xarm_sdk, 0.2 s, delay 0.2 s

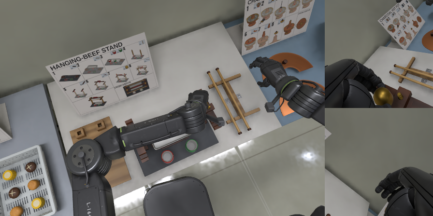R 521 -340 373, 34 3 -94, 94 8 34, 48, tips 7 9 104, 18 70 105, 3 70 105, -10 69 102, -23 71 91. L 480 -160 298, -10 -25 -96, -93 38 0, 23, tips 13 -23 104, 19 -59 107, 3 -58 108, -8 -34 55, -18 -33 50. Base. Camera 295 45 1047, 27 -7 -96, -25 -97 0
right.set_servo_cartesian([521.3, -340.2, 372.8, 160.3, -0.3, 94.9])
right.set_gripper_position(511)
right.move_thumb(6.9, 9.3, 103.7)
right.move_index(18.1, 70.3, 104.9)
right.move_middle(3.0, 70.4, 104.8)
right.move_ring(-10.5, 69.4, 102.3)
right.move_little(-23.4, 71.1, 91.4)
left.set_servo_cartesian([480.2, -160.0, 298.1, 179.9, -15.5, -112.0])
left.set_gripper_position(238)
left.move_thumb(12.8, -23.2, 103.8)
left.move_index(18.5, -59.2, 106.7)
left.move_middle(3.0, -57.7, 108.1)
left.move_ring(-8.4, -34.0, 55.3)
left.move_little(-18.0, -32.8, 50.0)
base.move(0.0, 0.0, 0.0)

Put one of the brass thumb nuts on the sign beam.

right.set_servo_cartesian([521.4, -340.2, 372.8, 160.3, -0.3, 95.0])
right.set_gripper_position(510)
right.move_thumb(6.6, 8.9, 103.8)
right.move_index(17.8, 70.7, 104.9)
right.move_middle(3.0, 70.7, 104.4)
right.move_ring(-10.4, 69.7, 102.3)
left.set_servo_cartesian([479.4, -185.8, 284.7, 180.3, -15.4, -113.2])
left.set_gripper_position(80)
left.move_thumb(13.8, -36.4, 100.2)
left.move_index(17.7, -53.8, 105.5)
left.move_middle(3.5, -50.6, 105.9)
left.move_ring(-8.5, -34.4, 55.3)
left.move_little(-17.3, -32.8, 50.1)
base.move(0.2, -0.1, 0.0)
